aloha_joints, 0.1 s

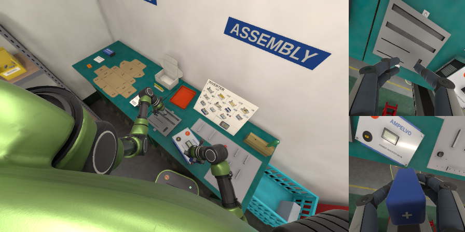R joints -33 -23 129 31 -83 127, 274 -28 243, 0 -2 -100, -3 -100 2, 36, tips 0 -27 144, 12 26 146, -12 26 146. L joints 20 12 77 39 -101 77, 517 307 149, 0 -1 -100, 5 -100 1, 30, tips 0 24 146, 12 -23 146, -12 -23 146. Torso joints 810. Base. Camera 94 25 1015, 45 18 -87, 36 -93 0
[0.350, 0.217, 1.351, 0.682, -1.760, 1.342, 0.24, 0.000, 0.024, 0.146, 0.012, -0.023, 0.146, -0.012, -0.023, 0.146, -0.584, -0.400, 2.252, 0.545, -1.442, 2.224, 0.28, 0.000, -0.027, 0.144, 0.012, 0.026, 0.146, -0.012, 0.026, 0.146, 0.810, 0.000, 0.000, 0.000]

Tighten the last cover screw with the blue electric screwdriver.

[0.350, 0.216, 1.351, 0.682, -1.760, 1.342, 0.24, 0.000, 0.025, 0.145, 0.012, -0.023, 0.147, -0.012, -0.023, 0.147, -0.583, -0.398, 2.243, 0.546, -1.436, 2.219, 0.16, 0.000, 0.001, 0.134, 0.012, 0.002, 0.137, -0.012, 0.003, 0.138, 0.810, 0.000, 0.000, 0.000]
